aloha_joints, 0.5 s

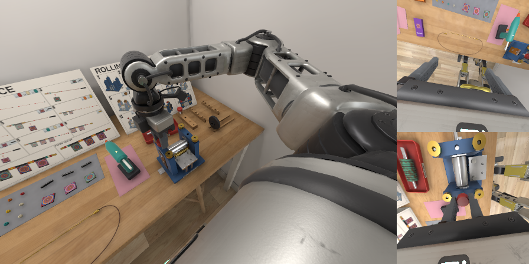R joints 93 42 -90 118 -87 91 160, 376 -133 154, 0 0 -100, -99 -10 0, 27. L joints 137 51 -103 111 -54 102 -119, 342 207 351, 0 0 -100, 0 -100 0, 110. Torso joints 392. Base. Head -40 46. Camera 102 -52 466, 53 -45 -72, -64 -77 0
[2.394, 0.895, -1.804, 1.945, -0.946, 1.776, -2.085, 1.00, 1.628, 0.732, -1.575, 2.052, -1.522, 1.582, 2.788, 0.25, 0.392, 0.000, 0.000, 0.000, -0.699, 0.804]

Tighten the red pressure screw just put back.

[2.394, 0.895, -1.804, 1.945, -0.946, 1.776, -2.085, 1.00, 1.627, 0.732, -1.574, 2.052, -1.523, 1.582, 2.840, 0.33, 0.392, 0.000, 0.000, 0.000, -0.698, 0.804]
